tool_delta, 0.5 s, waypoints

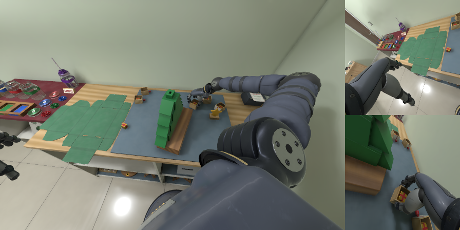R 150 565 580, -3 100 -2, -81 -1 59, 44, tips 15 17 124, 24 76 125, 6 76 125, -10 43 56, -22 42 51. L -407 291 108, 0 100 0, 67 0 -74, 96, tips 15 12 123, 21 -106 124, 4 -106 125, -13 -107 122, -28 -104 102. Base. Head -42 50. Camera 623, 0 77 64, 100 0 0

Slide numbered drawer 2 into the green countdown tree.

R501500510501497501485t501524495i499487498m500489497r499500500l501499501 B500500500
